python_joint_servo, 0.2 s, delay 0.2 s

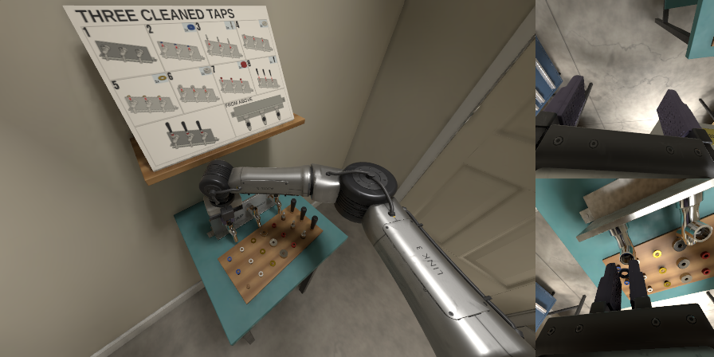R joints 92 14 -95 80 -90 83 -121, 584 -9 947, 6 2 -100, 12 -99 -1, 14. L joints -6 122 28 121 127 -89 40, 357 353 1175, 0 0 -100, 0 -100 0, 94. Torso joints 350. Base. Head -19 44. Camera 238 -27 1424, 68 -23 -69, -32 -95 0
right.servo_j([1.613, 0.246, -1.662, 1.396, -1.566, 1.453, -2.114])
right.gripper.move(0.014)
left.servo_j([-0.113, 2.131, 0.483, 2.106, 2.217, -1.552, 0.702])
left.gripper.move(0.094)
torso.move(0.350)
base.move(0.000, 0.000, 0.000)
head.move(-0.329, 0.767)

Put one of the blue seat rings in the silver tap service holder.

right.servo_j([1.610, 0.243, -1.663, 1.390, -1.568, 1.451, -2.116])
right.gripper.move(0.010)
